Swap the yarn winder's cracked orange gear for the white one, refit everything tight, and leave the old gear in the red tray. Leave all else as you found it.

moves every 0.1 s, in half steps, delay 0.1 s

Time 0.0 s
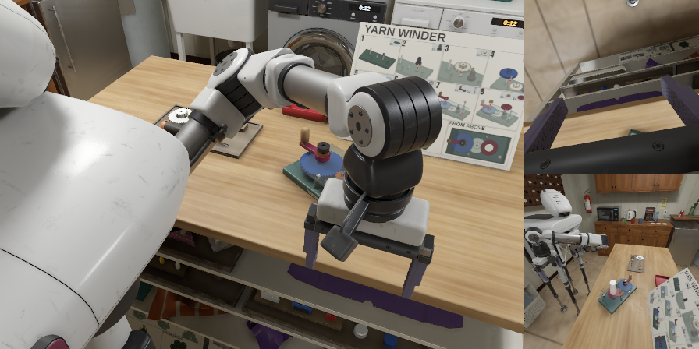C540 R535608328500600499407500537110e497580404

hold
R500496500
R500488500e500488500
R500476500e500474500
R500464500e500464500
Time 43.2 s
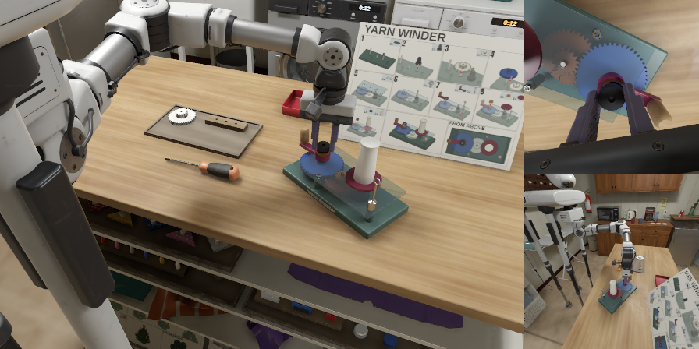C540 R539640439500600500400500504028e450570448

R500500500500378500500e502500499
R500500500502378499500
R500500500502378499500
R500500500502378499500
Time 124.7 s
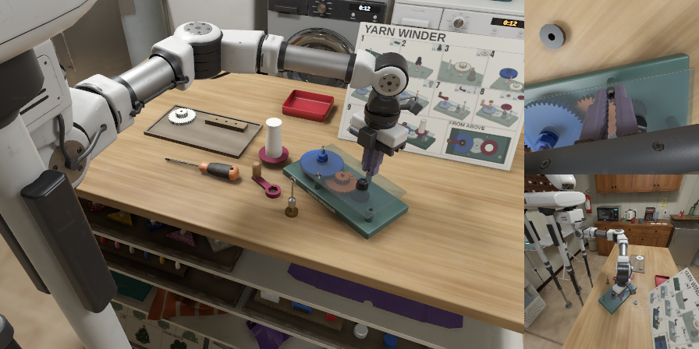C540 R564647427500600500584500446010e475582438

R500500500502382499500
R500500500500382500500
R500500500499382498500
R500500500499382498500
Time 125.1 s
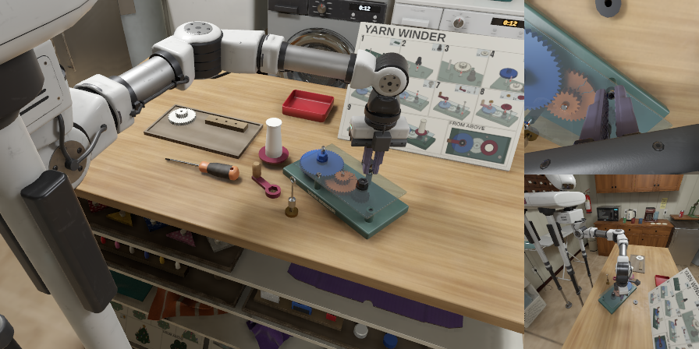C540 R564647427500600500598500519010e475581438

R500500500500384500500e500504500
R500500500500392500507
R500500500500430500500
hold
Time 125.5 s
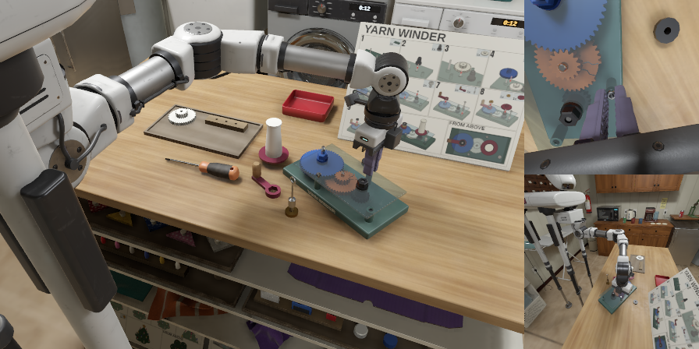C540 R564647427501600500552500585010e475581439

R500500500500496500500
hold
hold
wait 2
R500500500500550500500
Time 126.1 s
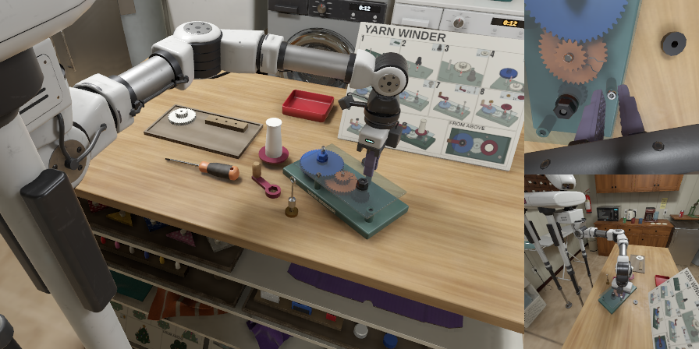C540 R564647427501600500554500584017e475581439

R500500500501600502500
R500500500501620502500
R500500500500622500500
R500500500500622500500
